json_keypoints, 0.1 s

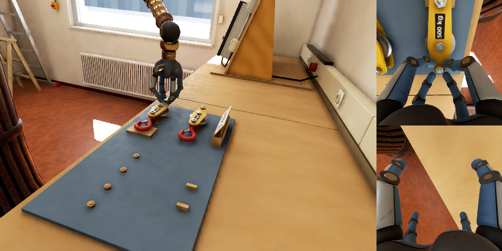R 353 -669 1252, 1 -1 -100, 17 -99 1, 195, tips 0 -110 179, 109 0 179, 0 109 179, -109 0 179. L 558 354 1031, -1 0 -100, -81 -58 1, 34, tips 0 27 179, 26 0 179, 0 -27 179, -27 0 179. Base. Camera 771 -603 1416, -9 88 -47, 99 15 8
{"right": {"points": [352.0, -668.5, 1372.4, 334.5, -563.2, 1251.5, 371.5, -775.4, 1253.3], "thumb": [0.0, -109.6, 178.9], "index": [109.4, 0.0, 179.0], "middle": [0.0, 109.4, 179.0], "ring": [-109.4, 0.0, 179.0]}, "left": {"points": [559.7, 353.5, 1151.1, 536.4, 338.0, 1031.3, 580.3, 369.3, 1030.9], "thumb": [0.0, 26.7, 178.5], "index": [26.5, -0.1, 178.6], "middle": [-0.3, -26.8, 178.9], "ring": [-26.8, 0.2, 179.2]}, "base": [0.0, 0.0, 0.000]}

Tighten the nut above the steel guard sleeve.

{"right": {"points": [351.9, -668.3, 1372.5, 334.4, -563.1, 1251.7, 371.4, -775.2, 1253.4]}, "left": {"points": [558.9, 352.7, 1150.7, 543.7, 329.4, 1030.8, 571.7, 376.2, 1030.6], "thumb": [0.0, 26.8, 178.5], "index": [26.2, 0.2, 178.8], "middle": [-0.8, -26.9, 178.5], "ring": [-27.5, 0.3, 178.5]}, "base": [-0.1, 0.0, 0.000]}
